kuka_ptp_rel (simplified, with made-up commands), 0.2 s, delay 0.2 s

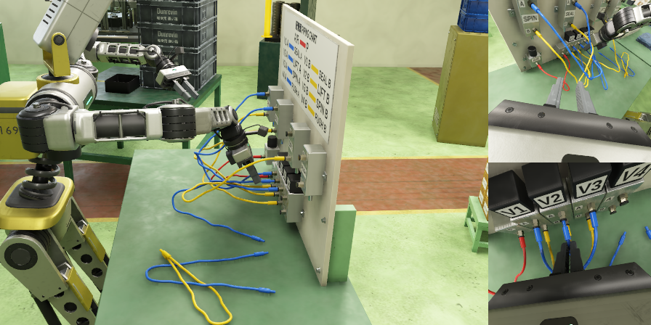R joints 94 4 -107 74 -109 67 78, 569 23 122, 46 -1 -89, -2 -100 0, 4. L joints 76 110 -75 122 -43 43 -52, 379 339 281, 61 -60 -52, -71 -71 -1, 25. Torso joints 412. Base. Camera 383 -1331 758, 10 91 -39, 99 -9 3

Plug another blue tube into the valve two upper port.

R: PTP_REL {A1 -0.03, A2 -0.07, A3 0.04, A4 -0.30, A5 0.09, A6 -0.03, A7 -0.25}
R: GRIP(0.4)
